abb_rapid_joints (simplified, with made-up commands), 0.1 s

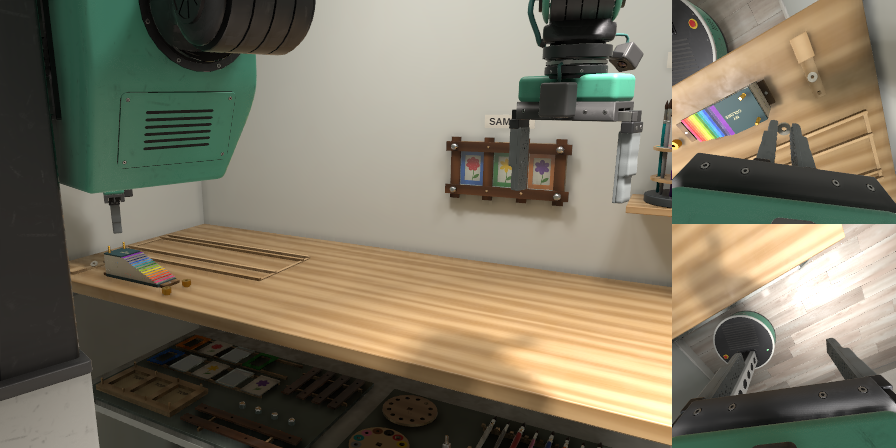R joints -1 125 -20 132 -72 53 -151, 363 -449 321, 0 0 -100, 0 -100 0, 110. L joints 54 107 -99 106 87 -45 -19, 255 663 107, 1 1 -100, 32 95 1, 17. Torso joints 821. Base. Camera -257 -757 424, 64 73 -22, 75 -66 -1
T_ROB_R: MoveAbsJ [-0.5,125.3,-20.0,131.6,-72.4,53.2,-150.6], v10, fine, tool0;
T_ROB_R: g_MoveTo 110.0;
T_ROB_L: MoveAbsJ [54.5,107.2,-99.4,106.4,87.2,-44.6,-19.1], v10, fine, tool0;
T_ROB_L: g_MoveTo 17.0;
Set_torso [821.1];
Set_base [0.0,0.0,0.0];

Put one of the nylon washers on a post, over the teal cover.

T_ROB_R: MoveAbsJ [-0.4,125.3,-20.1,131.7,-72.4,53.2,-150.6], v10, fine, tool0;
T_ROB_L: MoveAbsJ [52.9,107.1,-98.3,109.0,84.7,-44.5,-34.3], v150, fine, tool0;
T_ROB_L: g_MoveTo 9.4;
